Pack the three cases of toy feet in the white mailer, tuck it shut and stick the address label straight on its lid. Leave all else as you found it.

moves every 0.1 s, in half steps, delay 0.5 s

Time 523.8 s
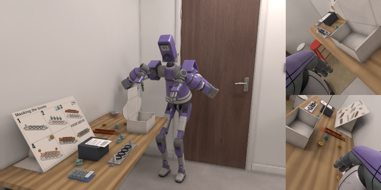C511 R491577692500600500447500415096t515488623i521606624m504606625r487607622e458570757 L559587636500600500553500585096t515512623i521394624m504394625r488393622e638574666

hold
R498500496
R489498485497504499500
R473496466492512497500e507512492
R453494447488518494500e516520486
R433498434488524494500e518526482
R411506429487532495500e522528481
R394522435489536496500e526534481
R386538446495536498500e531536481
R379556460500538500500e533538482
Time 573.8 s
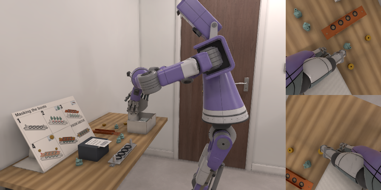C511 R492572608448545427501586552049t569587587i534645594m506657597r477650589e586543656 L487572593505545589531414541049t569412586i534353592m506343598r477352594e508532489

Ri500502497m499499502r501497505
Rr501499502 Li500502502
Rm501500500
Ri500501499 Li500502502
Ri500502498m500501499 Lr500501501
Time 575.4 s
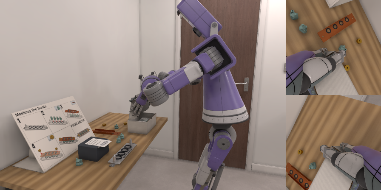C511 R501577605437537431479577560049t569587587i534646593m506655600r478646596e600546658 L496577590494537593554423534048t569412586i535355595m506343598r477353594e515544482

R530536498534500487500t497502499r500503495 L525536482466500513500t498499501i501499499r500499499e532538524
R530538498530500487500r500502497 L527538482470500511500t497498500e525530521
R530538496521500492500t497502500 L527540484477500507500e525526513
R531540493513502495500 L528542486484500503500e536528505
R529538492r500502498 L528540488t497498500e536524496
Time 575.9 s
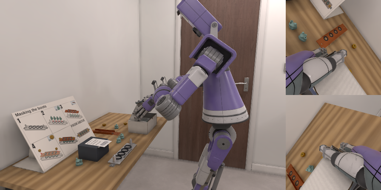C511 R511585603436544437465556575050t571586587i534646593m506657598r477647595e612550657 L505585586488544589574444537049t570413586i533355594m506343598r477353595e529559479

R525532493502500498500t497502500 L527534490
R517524494 L517524494
hold
R494494501 L494494501
R485480505 L485480505
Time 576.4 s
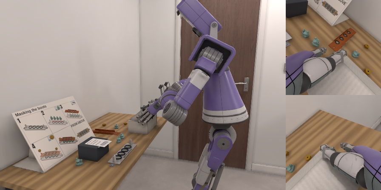C511 R520596602439561449469541586050t569587586i534646593m506657597r477647595e612554654 L512596581485561577578459548049t569413587i534354593m506343598r477352594e537568483

R477470507t499501501 L479472508
R473468510t501500501 L473468510
R473472510 L473470508
R475478509t500500499 L475478507t501501500
R477482509t501499499 L475482507e482488510
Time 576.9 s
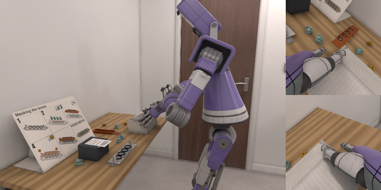C511 R522598601440562449470541586049t567588586i534646593m506657597r477648593e615556653 L514598580485561577578459548048t568412587i534354593m506343598r477352594e541570482

R478482511t501499500 L479484507e482488510
R480484510 L479484507e486490509
R479486508 L479486507t501500500
R479484508e483490506 L477484507
R480484510 L478484505
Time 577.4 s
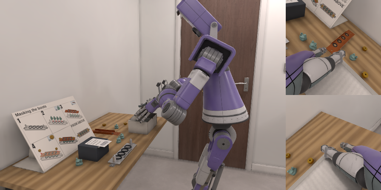C511 R515591603440562449470541586048t568589587i534646593m506657597r477648593e610554654 L508591582485561577577459548048t567412587i534354593m506343598r477352594e536568484

R487480527 L473478487
R498474547 L468472464
R499468562494500499500 L467466450495506505500
R495470564487498497500 L468466445488518509500e475454442
R478476550476496493500 L473474461479534517500e471446449
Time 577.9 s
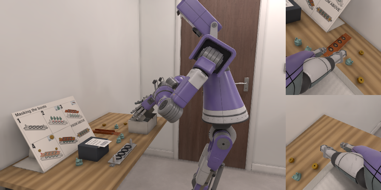C511 R509587606440562449470541586050t569587587i534646593m506657597r477648593e605553654 L502587584485561578577459548049t569412587i534354593m506343598r477352594e532565486

R458480533465496489500 L482480481470548525500e470448463
R449484519459496488500 L489484494465554528500
R448484517458496486500 L489484496463556528500
R448484517458494486500 L491484496465558528500
R448486513459494488500 L491486496465558528500
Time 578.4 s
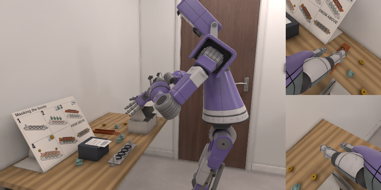C511 R507580619442559444470548582050t569587587i534646593m506657597r477648593e608543661 L494579573489566575584466543049t569412587i534354593m506343598r477352594e528558477

R448486513457496489500 L491486496465558530500e476450491
R448486515458496486500 L493486497465556530500
R448488513459496488500 L494486499465554528500
R449490509461496488500 L496486501465554526500
R453498498465496489500 L504486511470544523500
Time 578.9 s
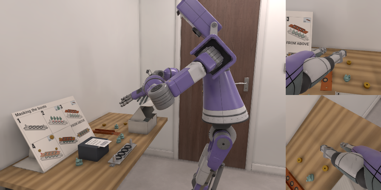C511 R492574624452537420475581553050t569587587i534646593m506657597r477648593e596541660 L491575570503588548600500493049t569412587i534354593m506343598r477352594e519542470

R455508483472498492500 L514484528475530518500
R461526461480498494500 L527484549480512512500
R466538444489500496500 L535482568487494505500e472498598
R469548429 L544480583494480499500e479502621
R471552420 L550478590498472498500e488504635
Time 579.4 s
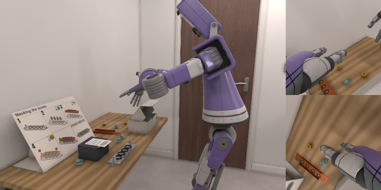C511 R480570626458512410483596520050t569587587i534646593m506657597r477648593e581543654 L489572569497598520584513447049t569412587i534354593m506343598r477352594e515533470

R482538443 L536486564498480498500
R493516479 L514496526
hold
R502500498
L500500498
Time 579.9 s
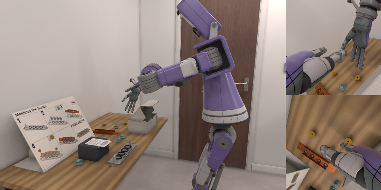C511 R470578612460501408487599507050t569587587i534646593m506657597r477648593e568546643 L498567586491599506584511446049t569412587i534354593m506343598r477352594e508531491

hold
L500500500t503506503i499503504m500501501
Lt505528518i495511513m499509510r501502503
Lt489560534i490525523m499522519r505515515
Lt454583532i489533524m499536522r508524521
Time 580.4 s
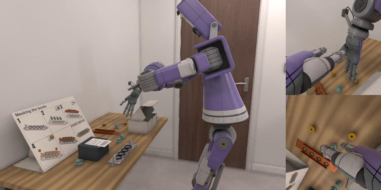C511 R468581606459501409487599507050t569587587i534646593m506657597r477648593e566549639 L501566591491599505587510451049t569412587i534354593m506343598r477352594e507531504

Lt445569517i493524515m499532514r508529519
Lm499521507
Lt484516497i499507503m500513503r502513506
Lt493506498m500508501r501509503
hold
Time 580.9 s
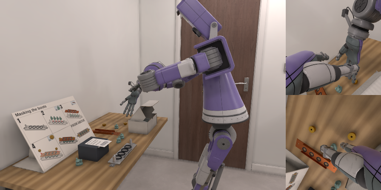C511 R468582607459501409487599507050t569587587i534646593m506657597r477648593e566549639 L501566591491599505587510451074t567456615i526372612m505360614r481362605e507531504

Lm500502500
Lt500501500
hold
hold
hold
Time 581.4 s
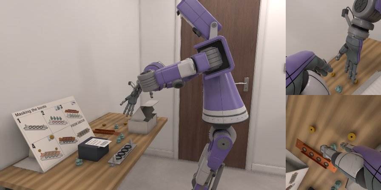C511 R468582607459501409487599507050t569587587i534646593m506657597r477648593e566549639 L501566591491599505587510451096t515511623i521394624m504393625r487392621e507531504

R500506492 L507504505500494502500t500493501i500510501m500506500r500506500
R501510484 L514506509503488503500t500488501i500515501m500512500r500512500
R502512479 L517508511503486505500t500486501i500514500m500512500r500513500
R502510479 L517508511501488506500t500490501i500505500m500512500r500512500
R502510481 L517510511501488504500i500504500m500505500r500506500
R502508481 L514510509503488503500m500505500r500504500
R505508485 L514510509503490503500t500498498m500502500
R505506487 L511512506501492504500t500502500i500503500m500503500
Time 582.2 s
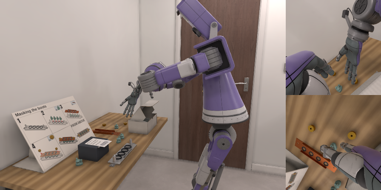C511 R468583605459501409487599507050t569587587i534646593m506657597r477648593e566550638 L502567592490599505588512455090t515507624i521405625m504400625r488400621e508533506

R506504491 L509516502t500501499i500500501m500501500
R509504494 L508520500500498500500t500499500i500501500
R509502496 L506522501t500493500i500503500m500501500
R507502496 L504524499t500499500i500499500m500499500
R505500497 L504528499t499500500
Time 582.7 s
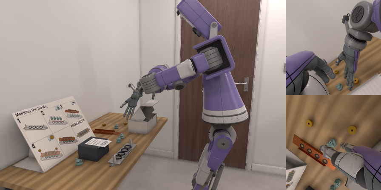C511 R469585600459501409487599507050t569587587i534646593m506657597r477648593e568552637 L506569595485599506592516465068t515496625i521413625m504412625r488411621e510536513

R504500499 L502532500t500501500m500499500e505508497
L500538500e505510495
L496538501e505514495
L494540501e507516496
L490536502e507512496
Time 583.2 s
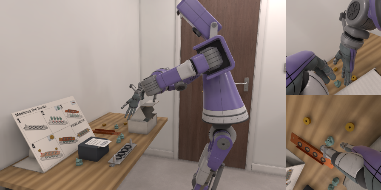C511 R471586598459501409487599507050t569587587i534646593m506657597r477648593e570553638 L508575595484599505593517467064t515493625i521415625m504413625r488412621e512539514

R500498500 L485536505e505510497
L483538506
L479532507
L475528509t500498500
L475530509t500497500
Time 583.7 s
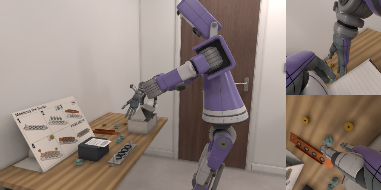C511 R472586598459501409487599507050t569587587i534646593m506657597r477648593e570554638 L508584596484599505593517467067t515494625i521413626m504412625r488412621e513543513

L481530506t500496500
Rr499499501 L492528502t500495500
L502526500t500494500
L509520496t500496500r500502500
Rr498500500 L513518495t500493500i500503500m500503500r500506500
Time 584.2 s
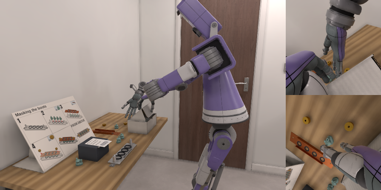C511 R472586598459501409487599507050t569587587i534646593m506657597r478648593e571553638 L503593597484599505593517467069t515497624i521413626m504412625r488412621e515545513

L509516496t500492500i500506500m500506500
Li500507500m500507500r500501500
hold
Rr498500499 Lm500505500r500501500
Lt500495500i500504500m500504500r500501500
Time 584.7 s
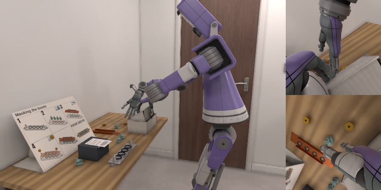C511 R472586598459501409486599507050t569587587i534646593m506657597r478648594e570553638 L502599598483598506593518468071t515496624i521410625m504410625r488412621e516548513

Rr497500500 L507510496t500498500i500501500m500501500
L509510496t500501500i500499500m500499500r500499500e498498500
L511510496t500502500r500499500
L509508496t500501500i500500501m500500501r500499500
L509508496499500494500t500501500i500500501m500500501r500499500
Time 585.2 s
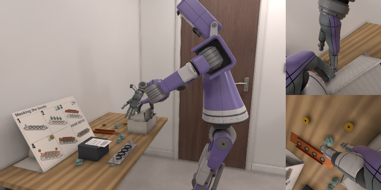C511 R472586598460501409486599507050t569587587i534646593m506657597r478648594e570553638 L502600598482598506593519468070t515495624i521411625m504409625r487414621e517548513

L511510496498500492500t500504500i500498500m500497500r500494500
L513514495496500491500t500510500i500492500m500491500r500488500
L513514495496500491500t500511499i500490499m500488500r500484500
L511514496t500506500i500493499m500490501r500491500
Rr498499500 L509516496498500492500i500498499m500494501
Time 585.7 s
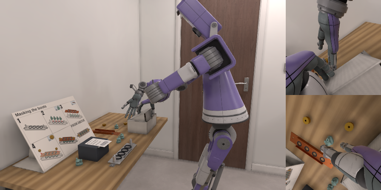C511 R472586598460501409486599507050t569587587i534646593m506657597r477648593e570554638 L503601597482598506593519467079t515500624i521406625m504405624r487410621e517548513

L509518496496500491500i500501500r500501500
L507520496496500491500i500503501m500501501r500502500
Rr498499500 L507520496i500505502m500503501
Rr498499501 L507518496i500507502m500505501
L505514497497500495500i500508502m500507501
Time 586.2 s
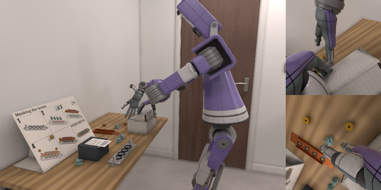C511 R472586598460501409486599507050t569587587i534646593m506657597r477648593e570554638 L506602596486599505593515467096t515510623i521393623m504391624r487394621e517549512

Li500508502m500509501
Li500508502m500510502
L503508497499500494500i500509502m500510502
Rr500501500 Li500510502m500510502
R499498504 L505504495t500493501i500510503m500510502r500504500
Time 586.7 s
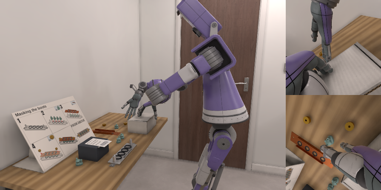C511 R472586598460501409486599507050t569587587i534646593m506657597r477646595e570554638 L508605596489599504594512467096t515511623i521395624m504386624r487395621e518551512

R492484522r500502498 L501478485499500496500t500488501i500510501m500513501r500509500
R488466541r501501498e485470515 L493452469500500500500t500485501i500511500m500514501r500513500e480476472
R498452558r501501499 L474448434502498508500t500488500i500505498m500512500r500513500e476468434
R514450567 L460466400505500513500t500488500i500506499m500512500r500513500e482472395
R529450569 L455482385506500517500t500487500i500509500m500512500r500513500e492476375
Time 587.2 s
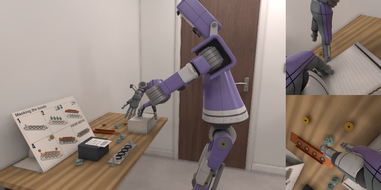C511 R472586598459501409487599507050t569587587i534646593m506657597r476646595e571554638 L507605596490599504594511467096t515510623i521400625m504390624r487395621e518550512

R539448569500500502500 L454488379506500519500t500488500i500512500m500512500r500512500e505474370
R550456561499500504500 L455494383506500519500t500490500i500511500m500512500r500512500e518472373
R558468551499502506500 L455500385506500519500t500493500i500505500m500512500r500505500e529470377
R566478543500504508500 L455502383507500521500t500498500i500506500m500505500r500505500e541466383
R573484536500504510500 L455504383507500521500t500501500i500502500m500502500e550464389
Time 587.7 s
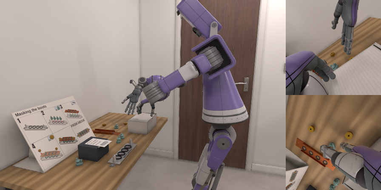C511 R472577610459501409487599507050t569587587i534646593m506657597r477648593e570547643 L503596582484599506593517468065t515491624i521413625m504410625r487413621e514545498

R577486533501504512500 L453504383508498519500t500496499i500505499m500501499e554462400
R572488530500504510500 L453506383508498519500t500498500i500502500m500503500e557460412
R545492519499502506500 L450506382506500519500t500497500i500503500m500501500e556462427
L451506386506500519500t501494499i500504500m500502500e551464442
R498504500500500500500 L446510383506500519500t500501500i500499500e545470454
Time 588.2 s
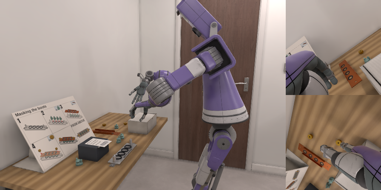C511 R486566626457500410483598508050t569587587i534646593m506657597r477648593e586544655 L489594550466593512588536469035t515477625i521427626m504428626r487428621e520537464

L444508383508500521500t500502500i500498500e538476465
R500502500 L449512384508500519500e528486478
L450510392506500517500e519492486
L470506437502500512500e505498497
L490504482
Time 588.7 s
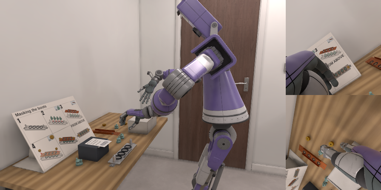C511 R500564632455497411476597509050t569587587i534646593m506657597r477648593e603543661 L476595518450585517580553472027t515474624i521433625m504430625r487430621e535527441

hold
hold
hold
hold
L485518507
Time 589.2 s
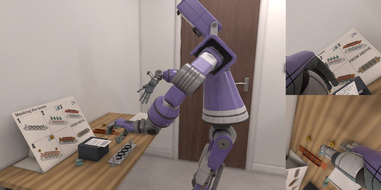C511 R500564632455497411476597509050t569587587i534646593m506657597r477648593e603543661 L463598490437575522570566475030t515475624i521431625m504431625r487430621e542523436

L471536510502498500500
L470538511
L475532509
L479526507
L483520506
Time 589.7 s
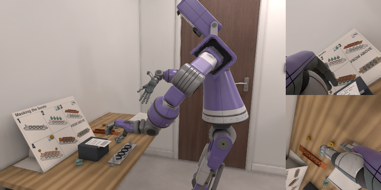C511 R500563632455497411476597509050t569587587i534646593m506657597r477648593e603543661 L463597490437574522570567475030t515476624i521431625m504431625r487430621e542523436

L491510504
hold
hold
hold
hold
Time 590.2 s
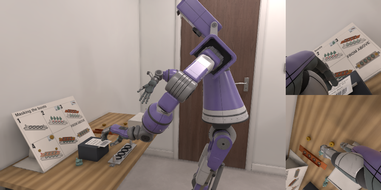C511 R500563632455497411476597509050t569587587i534646593m506657597r477648593e603543661 L456606493437574522570567476030t515476624i521431625m504431625r487430621e536530442

Lt500496500i500505500m500505500r500505500
hold
Lt500496500i500505500m500505500r500505500
Lt500496500i500505500m500505500r500505500
Li500505500m500505500r500505500
Lt500497500i500506500m500505500r500505500
Lt500496500i500506500m500505500r500505500
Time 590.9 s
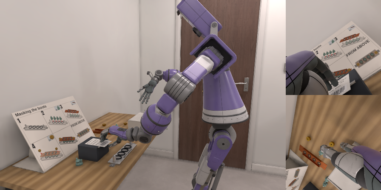C511 R500563632455497411476597509050t569587587i534646593m506657597r477648593e603543661 L455607493437574522570567476025t515474624i521434626m504434625r487433621e536531443

Lt500496500i500506500m500505500r500505500
Lt500496500i500506500m500505500r500505500
Lt500495500i500502500m499500500r500505500
Lt500497499i500503499m500501499r500506500
Lt500492497i499505497m500503498
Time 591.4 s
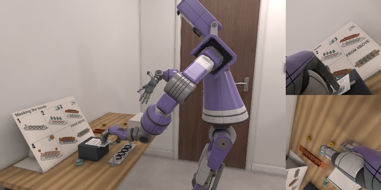C511 R500563632455497411476597509050t569587587i534646593m506657597r477648593e603543661 L455607493437574522570567476013t515469624i521441626m504441625r487440621e536531443

L498502500i499507497r500501499
Li500505498r500502499
hold
Lr501501500
Lt501492498
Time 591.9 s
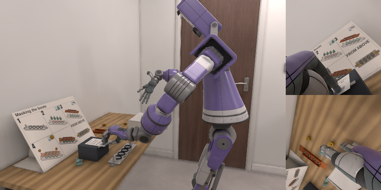C511 R500563632455497411476597509050t569587587i534646593m506657597r477648593e603543661 L455607493436574522570567476007t515467625i521445626m504444626r487448622e536531443

L502498498t501491497i499505498r501501499
L503490497t501490497i499506498m500503499
L507478496
L515468495i499508497
L523458493i499508497m500503499
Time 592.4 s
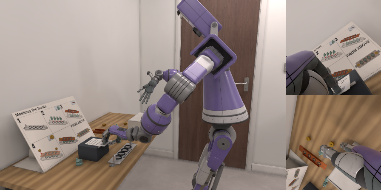C511 R500564632455497411476597509050t569587587i534646593m506657597r477648593e603543661 L455607493436574522570567476005t515466624i521448625m504445625r487449622e536531443

L523450493m500501500
L527444490t500495499i500505498r500499500
L534438487t500494499m500501499
L541436489i500506498m500502499
L544436497
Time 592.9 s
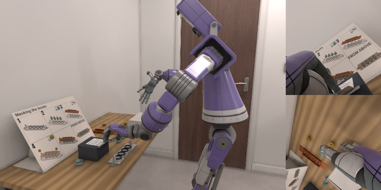C511 R499564632455497411476597509050t569587587i534646593m506657597r477648593e603543661 L456603493437574522570567476000t516461623i521449625m504447624r488449621e537528440

L542448516
L537462537
L532478563t500493498i499507498m500503499
L529490586
L528498600
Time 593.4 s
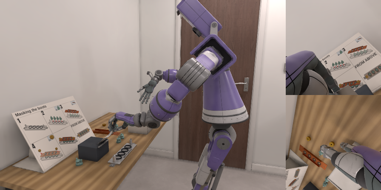C511 R500563632455497411476597509050t569587587i534646593m506657597r477648593e603543661 L465587490437574521570567476000t515461623i521450625m504447624r488449621e547516432

L526500605t501491497i500507497m501503499e445548538
L528502604
L526500603500502500500
L526502603
L526502605e444560575
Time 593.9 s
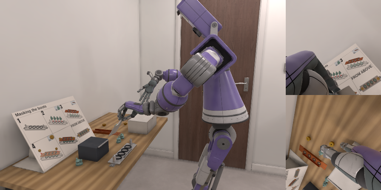C511 R500563632455497411476597509050t569587587i534646593m506657597r477648593e603543661 L475578503437574522570567476000t515462624i520451625m504448624r488449621e548515431

L529500606e447558587
L526500605e456556591
L526500601e465554595
L528502602e471552602
L528500604e478546607
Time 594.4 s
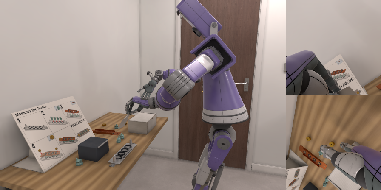C511 R500563632455497411476597509050t569587587i534646593m506657597r477648593e603543661 L482578531437574522570567476000t515462624i521451625m505448625r488449621e533530444

L526500605e486540607
L526502605e493536610
L528502604e501530610
L528498604e507522609
L528498604m500504498e514516605
